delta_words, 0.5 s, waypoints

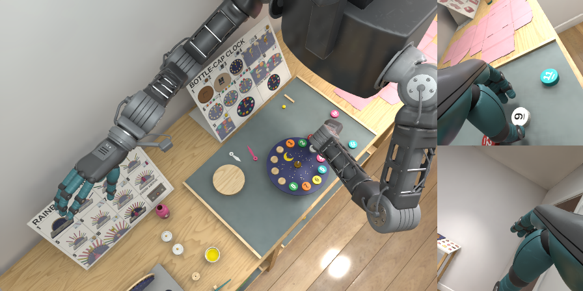R -329 790 233, -40 67 -62, -44 -74 -52, 96, tips 15 -12 123, 21 106 124, 4 106 125, -13 107 122. L 315 1391 636, 0 100 0, -49 0 -87, 46, tips 15 -16 125, 23 -77 125, 6 -77 126, -10 -40 66. Base. Camera 1439, -7 91 41, 100 8 0

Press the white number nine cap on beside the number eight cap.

R right 0t500500500i500500500r500500500 L left 1 down 22 near 1 tipaway 0 close 19t500490500i500510500m500512500r500500500
